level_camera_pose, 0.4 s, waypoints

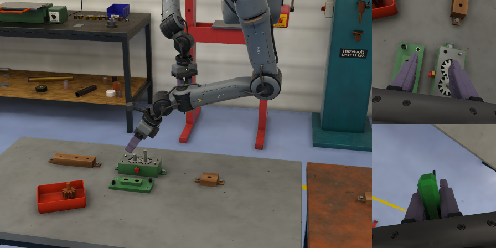R -10 749 1978, 0 100 0, -87 0 -50, 22. L -199 835 1672, -56 82 11, 20 0 98, 52. Base. Camera 971, 0 41 91, 100 0 0
R498687744500600500413500450022 L450709668444582511520500598052 B500500500

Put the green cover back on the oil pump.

R498687744500600500413500450000 L450716653438578512520500598052
